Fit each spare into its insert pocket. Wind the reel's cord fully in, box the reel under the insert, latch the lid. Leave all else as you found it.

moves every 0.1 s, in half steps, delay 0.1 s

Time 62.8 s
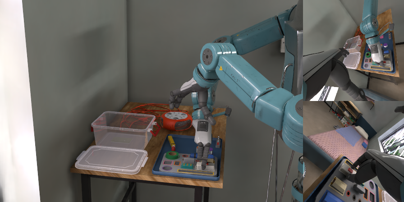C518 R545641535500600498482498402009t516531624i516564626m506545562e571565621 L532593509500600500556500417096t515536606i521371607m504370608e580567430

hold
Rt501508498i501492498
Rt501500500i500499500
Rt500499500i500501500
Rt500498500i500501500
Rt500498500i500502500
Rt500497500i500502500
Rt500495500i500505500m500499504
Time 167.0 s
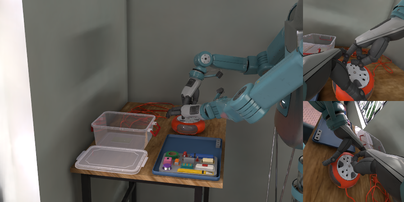C518 R543632634508599507429510431000t533578594i529610621m505540564e625586657 L540637628500561579600507495096t515536606i521370607m504370608e575586521

R500522500 L500520500t500495505i500505504m500505504
R500520500 L500510500t500489509i500510509m500511509
R502522499 Lt500490509i500511510m500512510
R503522501 Lt499502499i500512509m500512509
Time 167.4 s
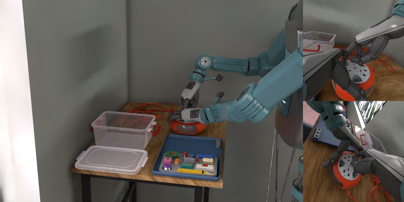C518 R542634634506600506428508431000t533578594i529612620m505540564e625587656 L541640629500561579600507495096t516531611i521377613m504376614e578587523

Ri500498501 Lt498501499i500501500m500501499e492496501
Ri500497501 Lt498498500i500499498
R504518498i500496502 Lt499491505i500502500m500503500e487488505
Ri499496502 Lt499490506i500505502
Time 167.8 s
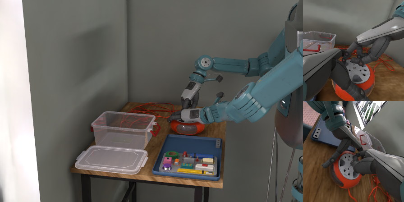C518 R542635634505600504428506430000t533578594i530612620m505540564e626587656 L540640628500561579600507495096t516532611i521381616m504376614e576586524

Ri499495502 Lm500506503
Ri499495502 L496504502m500507503
L496506502i500503502m500508503
Ri499494502 L498508501t498496502i499505502m500508503
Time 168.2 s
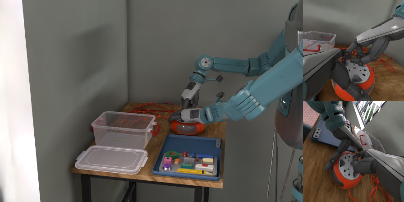C518 R542635634504600504428506431000t533578594i529612621m505540564e626587656 L540640628499561579600507495096t517525615i521385618m504377615e575585524

L500510500t497494503i499506503m500509504
Ri499494503 L500512500t496492504i499506503m500509504
Ri499494503
Ri499493503 Lt495491504i499507503m500510503
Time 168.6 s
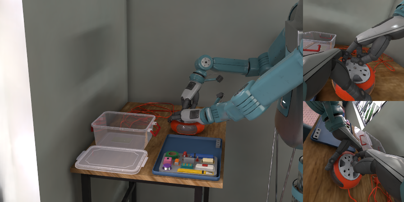C518 R542635634504600504428506431000t533578594i529611621m505540564e626587656 L540640628499561579600508496096t518525615i522386619m505378616e576585524

Ri500495502
Lt495489504i498509502
hold
R496518512 Lt495488505i498510503m500511504
R486516529
R483514544i499495502 Lt495487505i498512504m500513504
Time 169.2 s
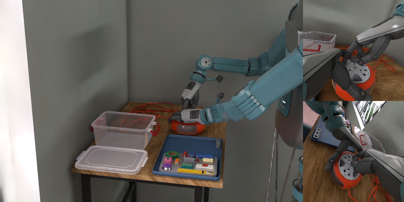C518 R542635635504600504428506430000t533578594i530612621m505540564e625587656 L540640628499561580600508496096t518524616i522387619m505378616e576585524

R491514547i498494502
R504512546i498492502 Lt495485506i498513504
R516512543i498491503
R527512539i499489504 Lt495483506i498514504m500514504
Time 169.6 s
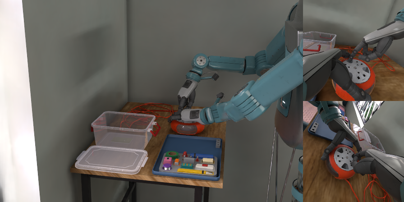C518 R540635643505600505429507430000t533578594i529615619m505540564e623585657 L540640628499561580600508496096t518525616i523387619m505379617e576585524

R531504533i499492502
R534500520 Lt496481507i497514504
R539500510 Lt496480507i497515504m500515504
R540502498i500499500
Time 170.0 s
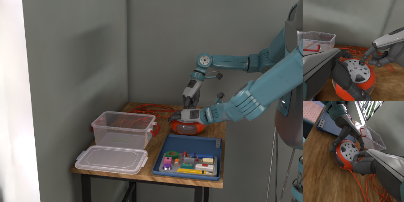C518 R546636649507599507429510431000t533578594i528605623m505540564e628583660 L540640629499561580600508495096t518524616i523388619m505379617e576585524

R539502488i500501500 Lt496478507i497517504m500516504
R532502478
R525500472i501502500
R516500465500500500500
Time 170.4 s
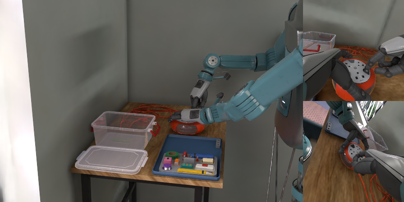C518 R554636647507599508429510431000t533578594i527605622m505540564e636582662 L540640629499561580600508495096t517524616i523389619m506379617e576585524

R507502460i502502500
R498502458
R487502462i501503499
R476502469 Lt497479507i496518505
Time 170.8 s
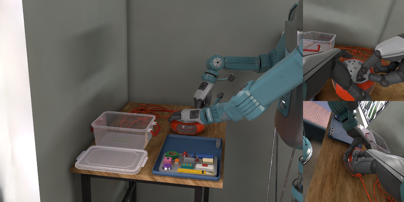C518 R556636639507599508428511431000t533578594i529607623m505540564e638583661 L540640629499561580600508495096t517524616i523389619m506379617e576585524

R468500474
R463500483i501503499
R458500492i501503499
R458502504i500503499
